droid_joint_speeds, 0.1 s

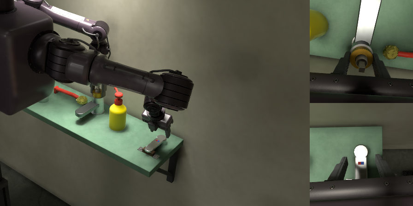R joints 76 71 -108 108 -37 -25 -68, 491 -315 69, 43 3 -90, 7 -100 0, 60. L joints 84 11 -104 72 -74 -1 156, 520 33 102, 0 1 -100, -9 100 1, 46. Torso joints 850. Base. Camera -604 -906 971, 74 42 -53, 55 -83 9

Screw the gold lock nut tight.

[-0.01, -0.01, 0.00, -0.01, 0.01, -0.01, 0.00, 0.45, 0.20, -0.05, -0.35, 0.08, 0.25, 0.24, -2.02, 0.67, 0.005, 0.000, 0.000, 0.00]
